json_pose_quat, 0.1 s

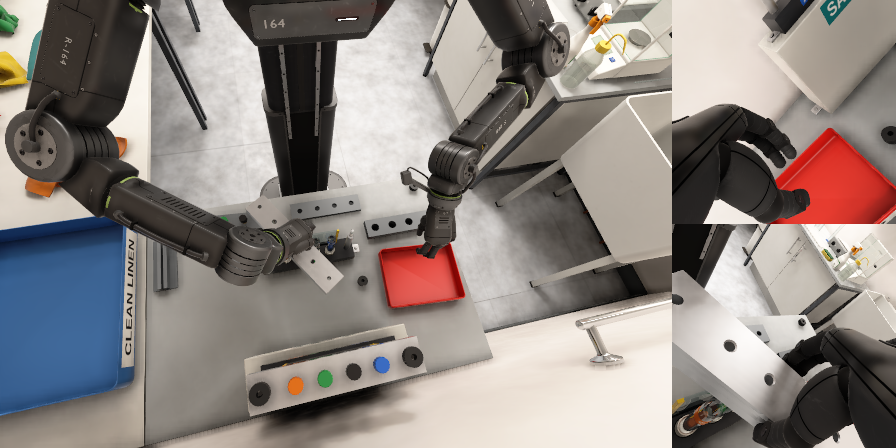R 390 -90 210, 0 0 -100, -55 83 0, 44, tips 13 11 105, 20 68 105, 5 68 105, -8 36 47, -18 35 42. L 432 196 192, 0 0 -100, -99 17 0, 28, tips 13 -19 104, 20 -59 105, 6 -60 105, -8 -34 55, -18 -32 50. Base. Camera 591 -86 829, -34 14 -93, 20 98 8
{"right": {"position": [0.390, -0.090, 0.210], "rotation": [0.000, -0.288, 0.958, 0.000], "gripper": 0.044, "thumb": [0.013, 0.011, 0.105], "index": [0.020, 0.068, 0.105], "middle": [0.005, 0.068, 0.105], "ring": [-0.008, 0.036, 0.047], "little": [-0.018, 0.035, 0.042]}, "left": {"position": [0.432, 0.196, 0.192], "rotation": [0.000, 0.644, -0.765, 0.001], "gripper": 0.028, "thumb": [0.013, -0.019, 0.104], "index": [0.020, -0.059, 0.105], "middle": [0.006, -0.060, 0.105], "ring": [-0.008, -0.034, 0.055], "little": [-0.018, -0.032, 0.050]}, "base": [0.000, 0.000, 0.000]}

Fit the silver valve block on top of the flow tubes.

{"right": {"position": [0.385, -0.080, 0.214], "rotation": [0.000, -0.391, 0.920, -0.001], "gripper": 0.030, "thumb": [0.015, 0.037, 0.099], "index": [0.019, 0.054, 0.103], "middle": [0.005, 0.055, 0.102]}, "left": {"thumb": [0.013, -0.020, 0.104], "little": [-0.018, -0.032, 0.049]}}
